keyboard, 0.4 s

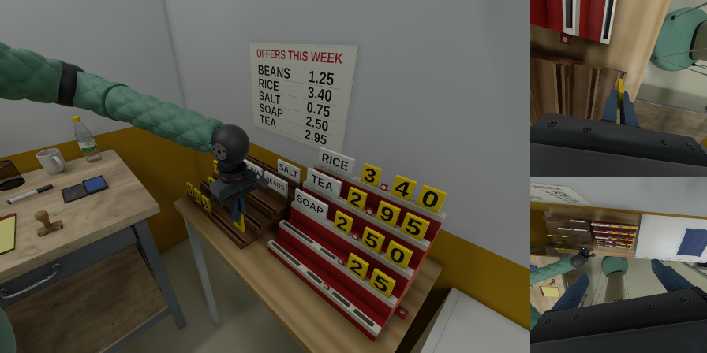R 210 -204 404, 0 100 0, 86 0 -51, 110. L -84 423 484, 0 100 0, -75 0 -66, 7. Camera 474, -1 53 85, 100 3 0

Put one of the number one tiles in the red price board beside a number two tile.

R> d1 L> d73 r29 s36 x7
